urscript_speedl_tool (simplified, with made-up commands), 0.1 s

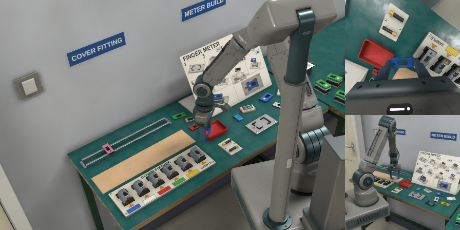R 44 1094 1235, 0 100 1, -35 1 -94, 59. Base. Camera 1174, -5 63 78, 100 8 0

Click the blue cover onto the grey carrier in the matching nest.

speedl(in_tool([-0.073, 0.251, -0.003, 0.00, -0.01, 1.55]), a=5)
rq_move(142)
set_base([0.000, 0.000, 0.00])
